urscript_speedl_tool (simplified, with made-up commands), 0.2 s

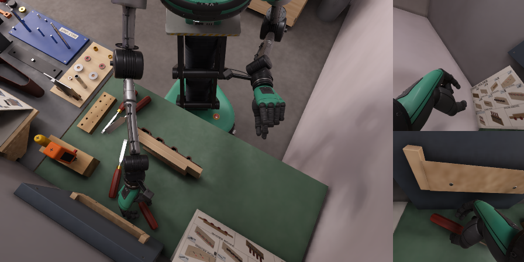R -161 873 11, 35 90 -26, -78 13 -61, 42, tips 15 18 124, 24 75 125, 6 76 125, -10 40 66, -21 39 60. L 208 617 213, 1 47 -88, -1 88 47, 20, tips 15 -23 125, 15 -71 125, 6 -44 74, -10 -40 66, -22 -39 60. Base. Camera 1732, 3 94 33, 100 -4 0

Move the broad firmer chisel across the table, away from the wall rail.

right: speedl(in_tool([-0.019, 0.003, 0.063, -0.01, 0.01, 0.01]), a=5)
right: rq_move(144)
right: set_thumb([0.000, 0.000, 0.000])
right: set_index([0.000, 0.000, 0.000])
right: set_middle([0.000, 0.000, 0.000])
right: set_ring([0.000, 0.000, 0.000])
right: set_little([0.000, 0.000, 0.000])
left: speedl(in_tool([0.000, 0.000, 0.000, 0.00, 0.00, 0.00]), a=5)
left: rq_move(203)
left: set_thumb([0.000, 0.000, 0.000])
left: set_index([0.000, 0.000, 0.000])
left: set_middle([0.000, 0.000, 0.000])
left: set_ring([0.000, 0.000, 0.000])
left: set_little([0.000, 0.000, 0.000])
set_base([0.000, 0.000, 0.00])
